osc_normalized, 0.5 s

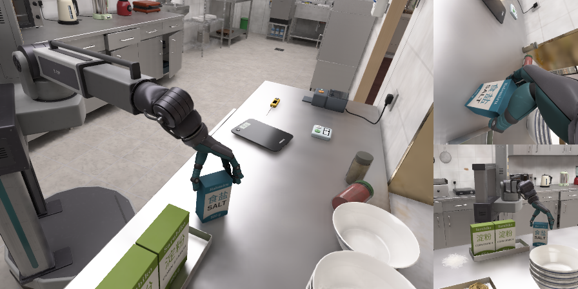R 346 -700 113, -10 -34 -94, 100 -4 -9, 93, tips 15 -7 122, 21 101 120, 4 102 123, -12 102 120, -28 100 100. Camera 27 -1147 582, 48 69 -54, 85 -52 9

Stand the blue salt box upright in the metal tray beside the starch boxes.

[0.003, -0.002, -0.002, 0.000, 0.000, 0.000, -0.40, 0.006, 0.124, 0.006, -0.006, -0.057, 0.014, 0.000, -0.031, 0.007, 0.000, -0.023, 0.001, 0.000, -0.015, 0.009]
